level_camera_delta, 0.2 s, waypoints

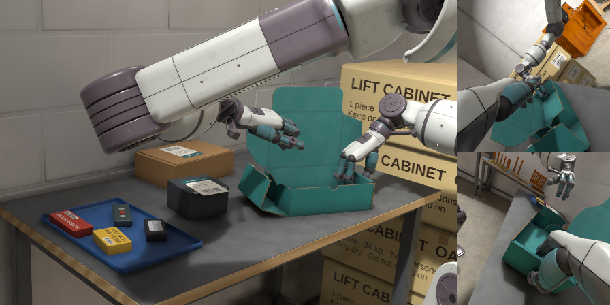R 392 538 1594, -3 100 -2, -92 -4 -40, 3, tips 22 46 152, 30 70 153, 6 70 153. L 126 414 1452, 18 88 44, -86 37 -37, 0, tips 83 -118 99, 33 -100 130, 7 -105 137. Base. Camera 571, 2 27 96, 100 -6 0

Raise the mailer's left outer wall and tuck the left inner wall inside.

R501500501500500500497t503527488i499481492m500492495 L500500501500500500500i500500500m500500500
